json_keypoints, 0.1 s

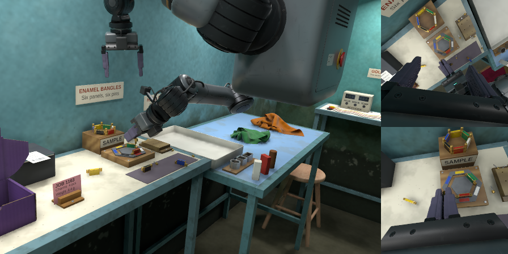R 453 45 102, 73 2 -68, 5 -100 2, 7. L 517 21 293, 0 -14 -99, -71 -70 10, 94. Base. Camera -237 770 436, 52 -81 -28, -82 -56 9
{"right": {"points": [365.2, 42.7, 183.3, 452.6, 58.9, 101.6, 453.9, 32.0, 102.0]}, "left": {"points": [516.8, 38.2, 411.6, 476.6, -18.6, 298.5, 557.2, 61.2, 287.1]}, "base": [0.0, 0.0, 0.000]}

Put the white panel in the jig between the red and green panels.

{"right": {"points": [381.9, 30.6, 170.7, 474.6, 17.0, 95.1, 470.0, -2.5, 95.6]}, "left": {"points": [517.1, 37.9, 411.7, 476.9, -18.9, 298.6, 557.5, 60.9, 287.3]}, "base": [-0.1, 0.1, 0.000]}
